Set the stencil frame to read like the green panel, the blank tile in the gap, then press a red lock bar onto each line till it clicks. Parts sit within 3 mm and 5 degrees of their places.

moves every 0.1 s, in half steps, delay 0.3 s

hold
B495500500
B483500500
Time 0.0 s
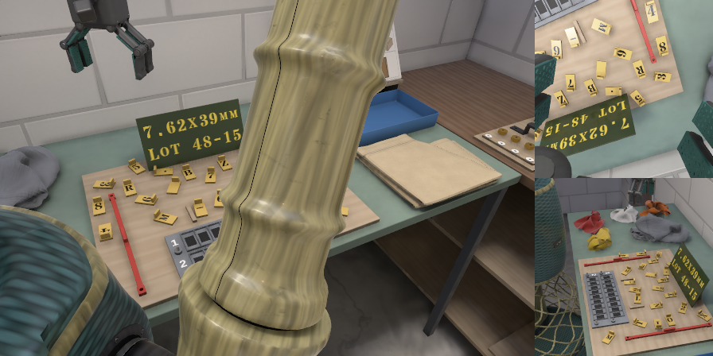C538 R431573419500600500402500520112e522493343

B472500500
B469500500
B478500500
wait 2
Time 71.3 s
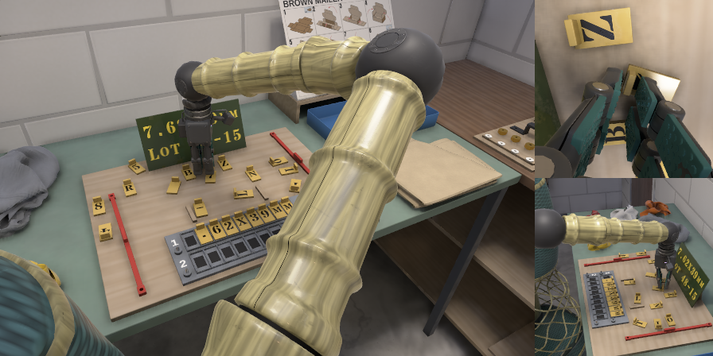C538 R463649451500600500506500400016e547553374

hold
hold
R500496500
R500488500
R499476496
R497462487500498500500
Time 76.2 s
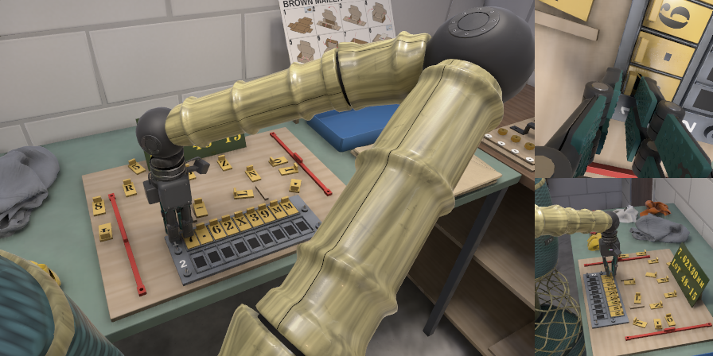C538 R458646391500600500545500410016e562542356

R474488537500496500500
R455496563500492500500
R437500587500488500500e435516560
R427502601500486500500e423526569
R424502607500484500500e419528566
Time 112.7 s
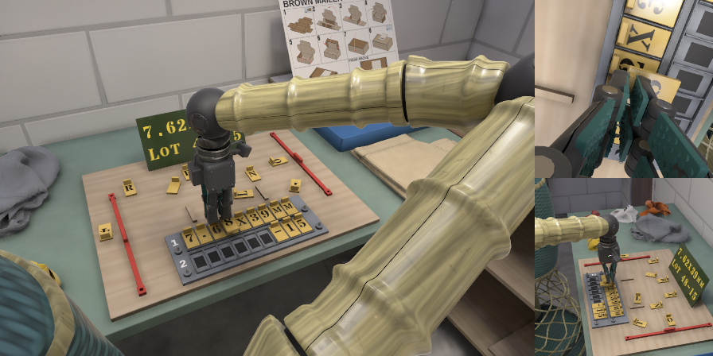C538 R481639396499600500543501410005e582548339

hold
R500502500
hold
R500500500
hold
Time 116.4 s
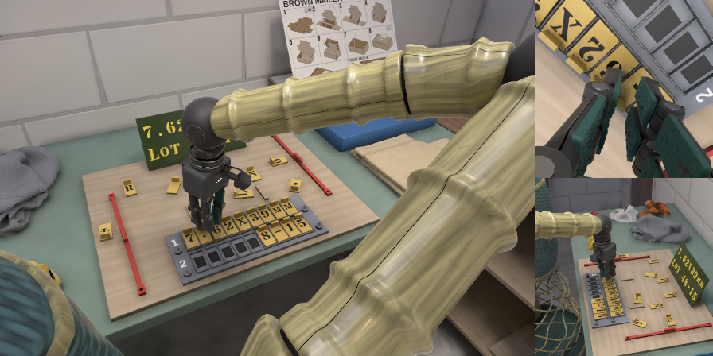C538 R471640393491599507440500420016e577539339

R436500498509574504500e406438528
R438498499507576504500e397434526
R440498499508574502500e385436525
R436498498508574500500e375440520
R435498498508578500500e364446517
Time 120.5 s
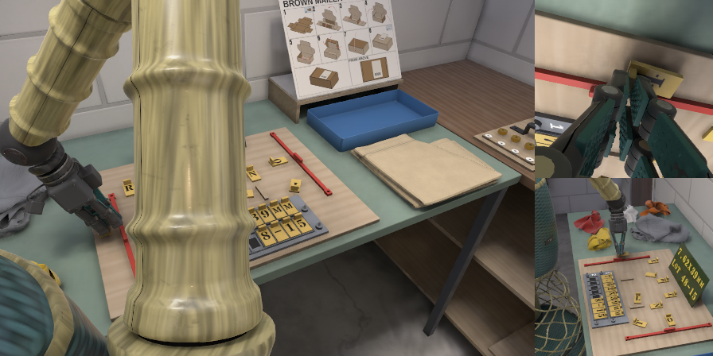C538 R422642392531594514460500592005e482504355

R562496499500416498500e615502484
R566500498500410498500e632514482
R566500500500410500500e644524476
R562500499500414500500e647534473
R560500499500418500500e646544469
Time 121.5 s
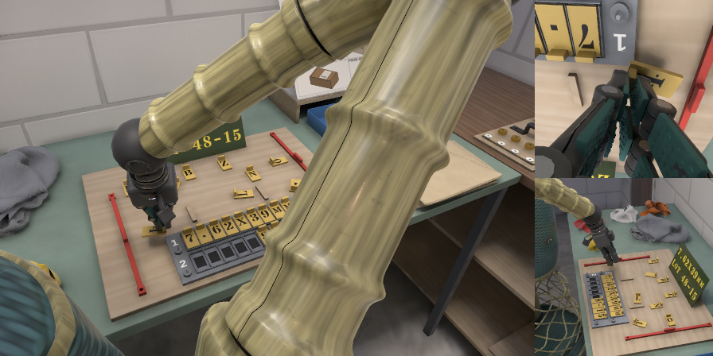C538 R452638392491594533403500474005e545512342

R544502499500438498500e591570467
R544500499499440498500e582574469
R544500499498440500500e576576470
R544502497500438500500e566576473
R546500497500436500500e557572477
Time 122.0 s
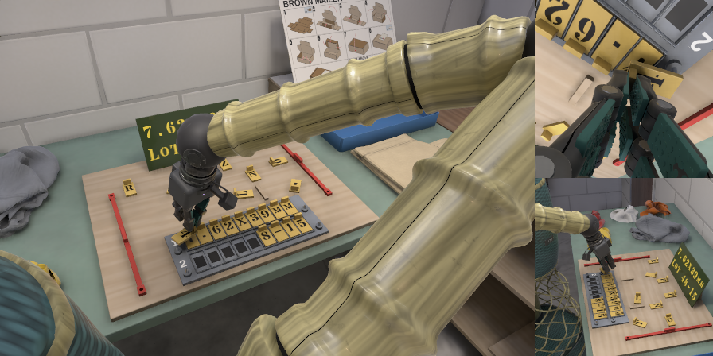C538 R464638391474594522436500424005e574530332

R548500498500432498500e548568481
R550500496500430498500e539562485
R554502497498426500500e529554491
R552502497498426500500e519544499
R540508498500442500500
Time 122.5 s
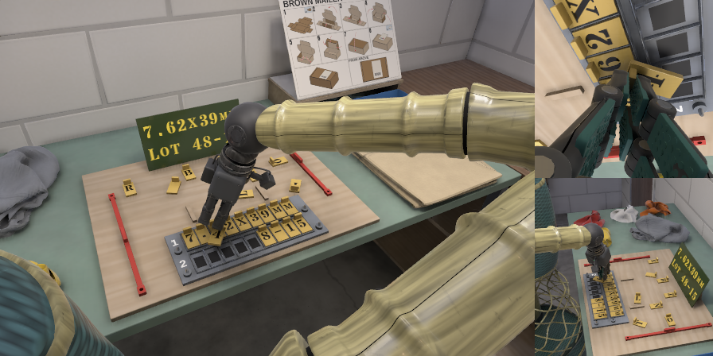C538 R477638390466594503491500400005e592550325

R527510499500460498500
R513510499500478498500
R504506501
hold
R498500500500500500500
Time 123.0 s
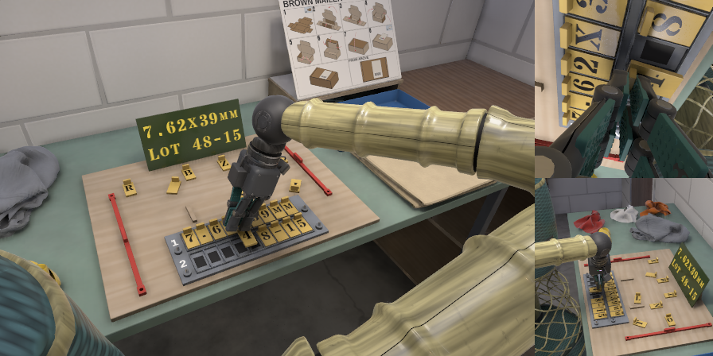C538 R489640390469594485543500410005e597561323

hold
hold
hold
R506502501500498500500
R509506504
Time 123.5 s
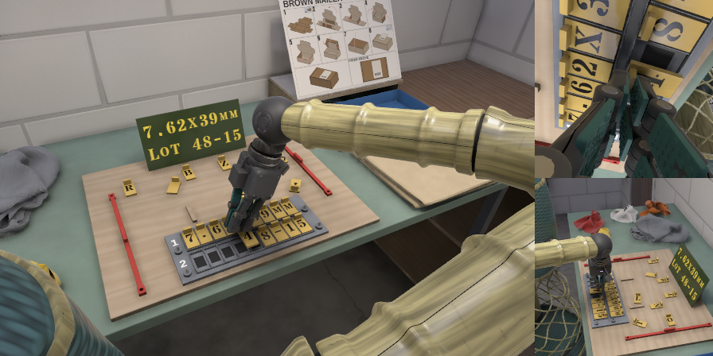C538 R489640390469594485544500410005e597561324

R511510505
R511514505
R508512502
R502508500
R498506500
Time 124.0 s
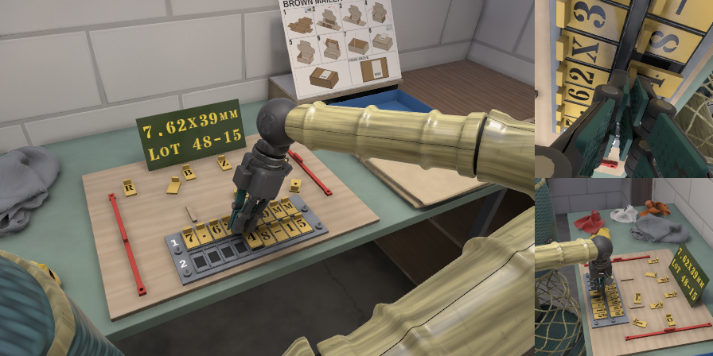C538 R491642391469594484545500411005e598562323

R498506500
R500506500
R500504500
hold
hold
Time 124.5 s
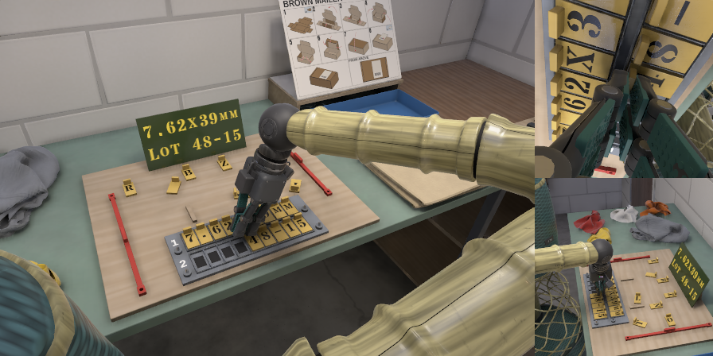C538 R492644391469594484545500411005e598563323

R498500500500498500510
hold
hold
hold
R500496500
R500492502
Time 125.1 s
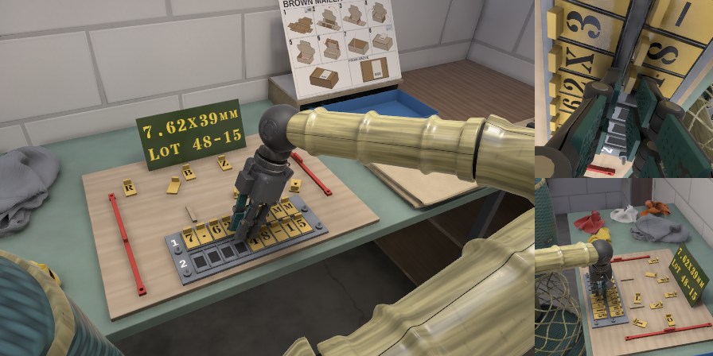C538 R492645391469594484546500411016e598563324

R498486501
R495478503500502498500e498496500
R486478513501504496500
R470488528501508494500
R449496549504514491500
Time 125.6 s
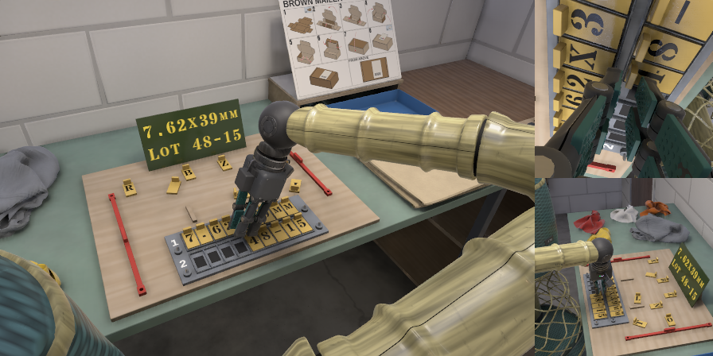C538 R492642391469594484546500411016e598563323

R429500571505522487500
R415500584506526485500e409448599
R407500590506528483500e394450603
R407500592507528481500e380450600
R407498592507528481500e372454592
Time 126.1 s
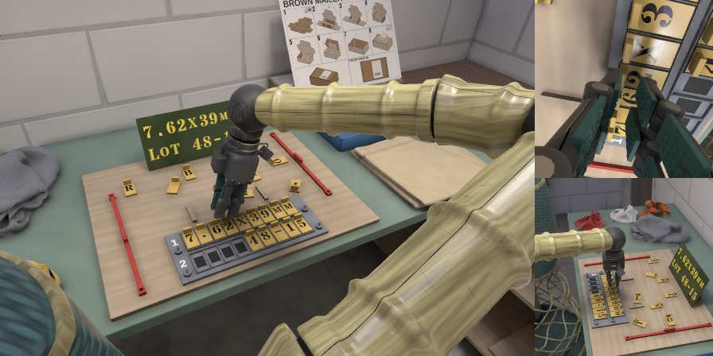C538 R479640404476597491533499406016e587554336

R407498590504528483500e367460584
R410498587504528483500e365470577
R424502574504524484500e384482561
R445506554503518488500
R467506533501510494500
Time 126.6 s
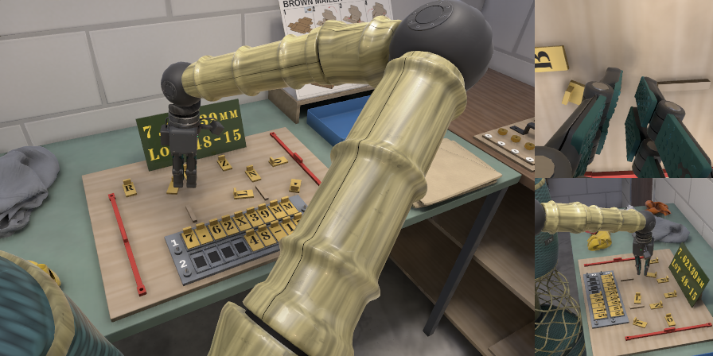C538 R453640429492600498507499400016e554542363

R485504517500504498500
R497504505
hold
hold
hold
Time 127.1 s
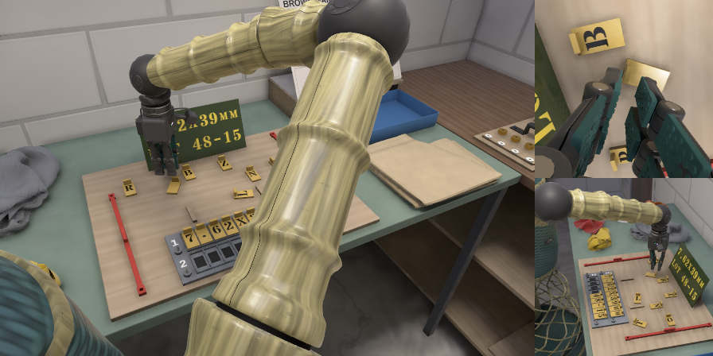C538 R442642440500600499495499400016e533540374

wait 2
R500502500
R498506500
R498514500
R500522500
R500526500
R498524500
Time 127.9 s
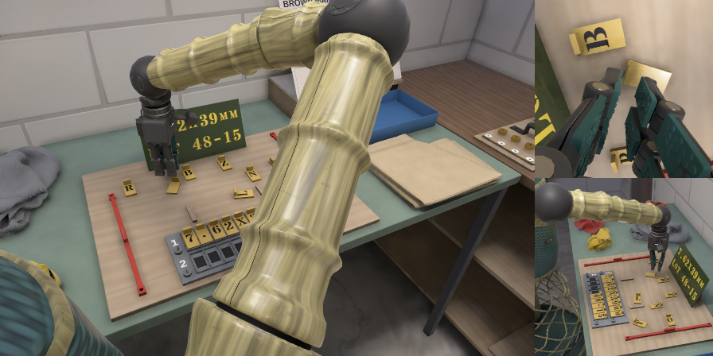C538 R442642440500600500496500400016e532540374

R498516500e500510506
R500508500e503508503
Re500502500
hold
hold
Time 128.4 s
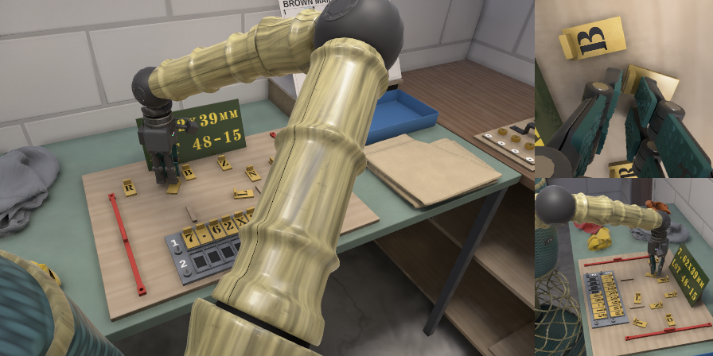C538 R442648440500600499495499400016e532543376

hold
R500500500500502498484
hold
R498500500500500500500
hold
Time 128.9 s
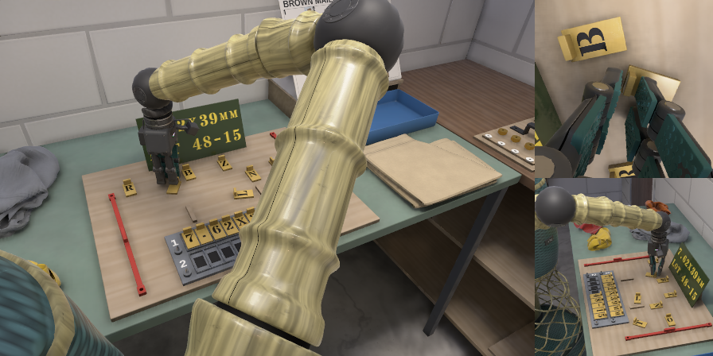C538 R442649440500600500495500400016e532543376

R500498500
R500492500
R500482498
R507466489500498500500e516488487
R516458477500494500500
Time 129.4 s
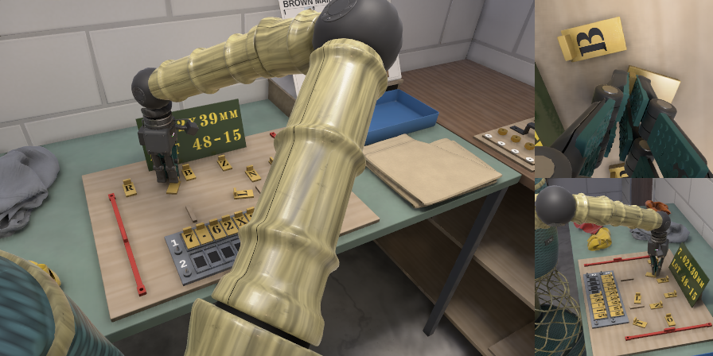C538 R442648440500600500495500400005e531542376

R534466453500486500500
R552480426500480500500
R567490405500474500500e587488439
R576496395498472500500e598496432
R582500389496470499500e600498424
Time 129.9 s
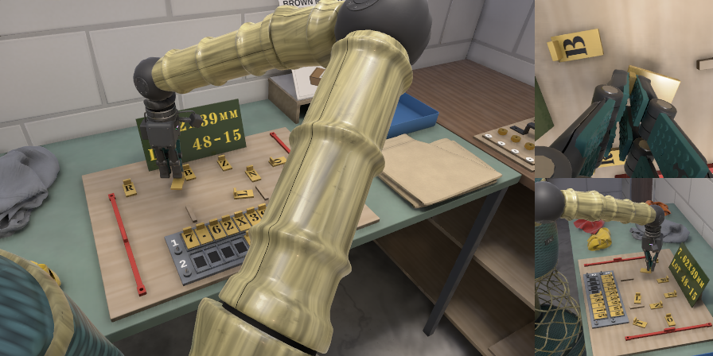C538 R448640432500600500503500400005e538538371

R580500388498470500500e597502419
R577500391498470500500e593506416
R573500399496472499500e585512418
R558506418496478499500e566516434
R542510440498484500500e547514452
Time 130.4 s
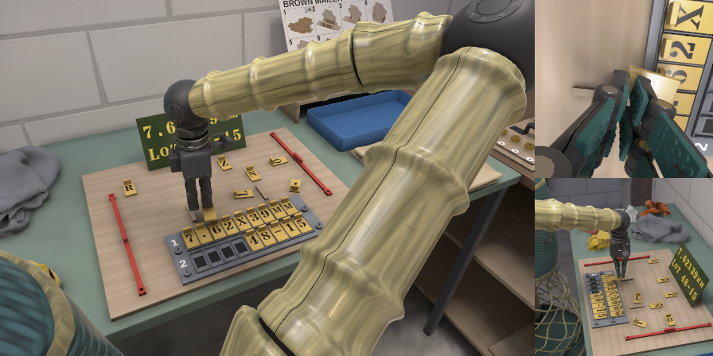C538 R469640403500600501530501404005e564536350

R522510468499490498500e527510476
R507508487e508506494
R500506498e500502502
R500502500
hold
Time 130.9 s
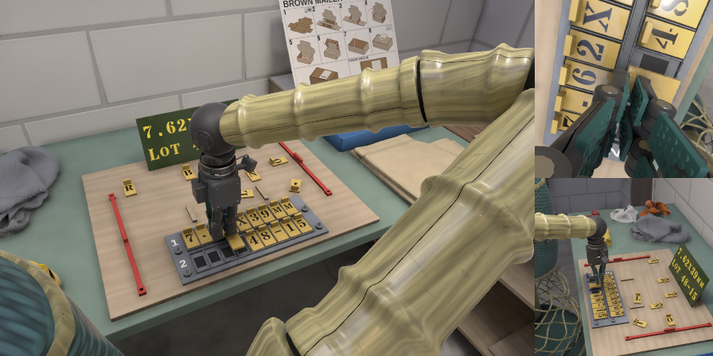C538 R481641386500600500545500411005e580539334

hold
hold
R503502503
R509506504
R513512505
R511514507
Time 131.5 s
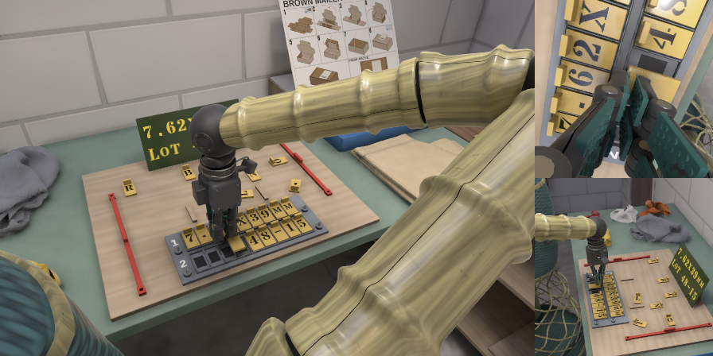C538 R481642386500600500545500410005e580539334

R505512503
R502508500
R500506500
R500506500
R500506500
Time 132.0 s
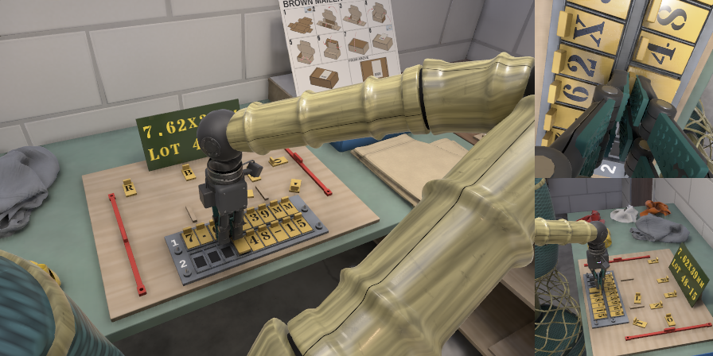C538 R484645387500600500545500410005e581541334

R498504500
R498502500
hold
hold
R500500500500500500510
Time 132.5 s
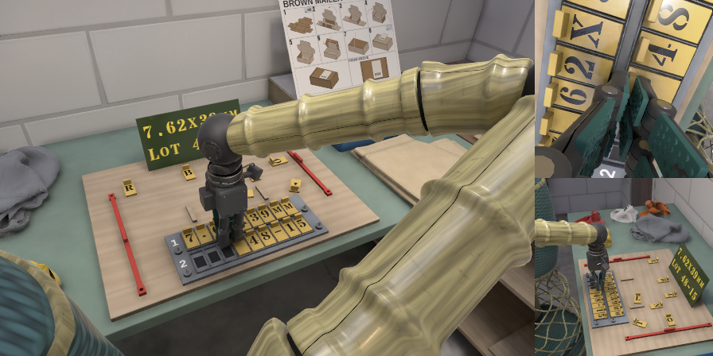C538 R484647387500600500544500410005e581542335

hold
hold
hold
R500496500
R498490500
R500478502500504500500
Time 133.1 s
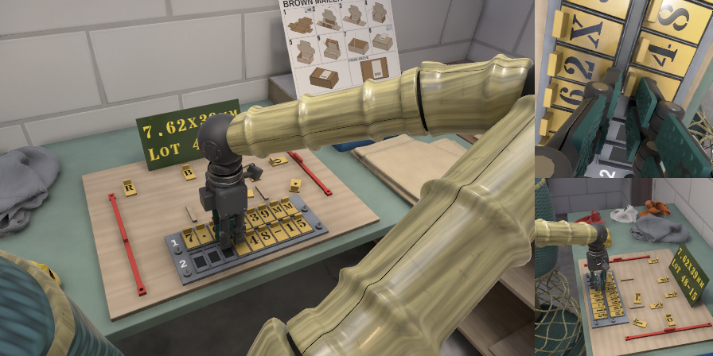C538 R484647387500600500544500410016e581542335

R503466505500510500500
R509468513500528500500e504490484
R519480521500552500500
R527492532500570500500
R530498536500584500500e494482490
